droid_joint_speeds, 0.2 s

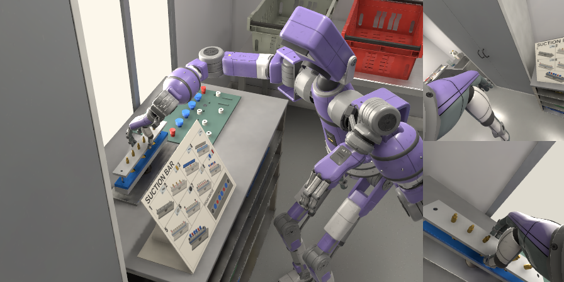R joints 112 55 -87 88 49 -83 87, 609 -366 915, 0 0 -100, 64 -77 0, 46, tips 15 16 124, 24 78 125, 7 78 125, -10 43 56. L joints 114 69 -26 102 80 -115 23, 434 388 1221, 0 0 -100, -100 0 0, 96, tips 15 12 123, 21 -106 124, 4 -106 125, -13 -107 122. Torso joints 394. Base. Camera 1072 984 2033, -38 -69 -62, -87 49 0

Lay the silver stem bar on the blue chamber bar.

[-0.03, -0.02, 0.00, -0.01, -0.02, 0.01, 0.03, 0.67, 0.000, 0.000, 0.000, 0.000, 0.000, 0.000, 0.000, 0.000, 0.000, 0.000, 0.000, 0.000, -0.01, 0.00, 0.00, -0.01, 0.00, 0.01, -0.01, 0.00, 0.000, 0.000, 0.000, 0.000, 0.000, 0.000, 0.000, 0.000, 0.000, 0.000, 0.000, 0.000, 0.000, 0.000, 0.000, 0.00]
